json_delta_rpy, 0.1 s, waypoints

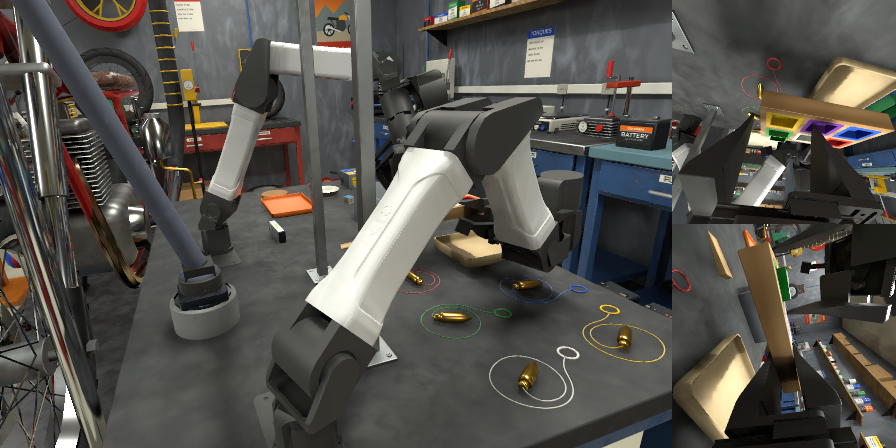R 480 -20 109, 3 100 1, -1 -1 100, 22. L 413 45 129, -1 -53 -85, 100 -4 1, 75. Camera -23 -605 347, 36 87 -33, 91 -40 -6

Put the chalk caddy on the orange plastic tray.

{"right": {"position": {"x": 0.2, "y": -0.5, "z": 0.8}, "rotation": {"roll": 0.0, "pitch": 0.1, "yaw": -0.1}, "grip": 0.16}, "left": {"position": {"x": 0.0, "y": 0.0, "z": -7.8}, "rotation": {"roll": 0.4, "pitch": 0.2, "yaw": 0.3}}}
